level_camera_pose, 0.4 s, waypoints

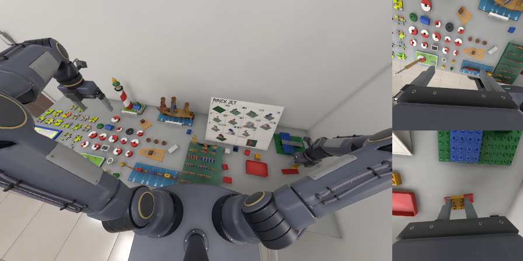R 574 740 266, 0 100 0, 100 0 -3, 31. L -428 408 397, 0 100 0, 100 0 -6, 110. Base. Camera 806, 0 83 56, 100 0 0
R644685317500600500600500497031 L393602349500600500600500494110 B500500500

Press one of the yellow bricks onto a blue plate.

R647682340500600500599500484000
